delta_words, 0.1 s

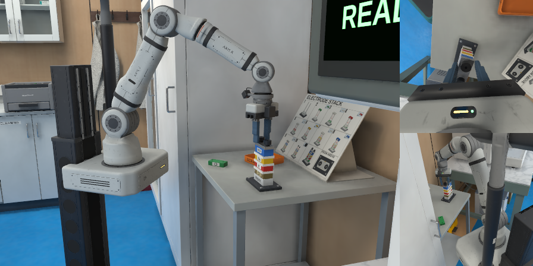R 206 271 1147, -1 100 -1, 80 1 60, 40. Base. Camera 430, 0 21 98, 100 2 0

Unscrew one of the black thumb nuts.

R up 1 close 25 B500500500
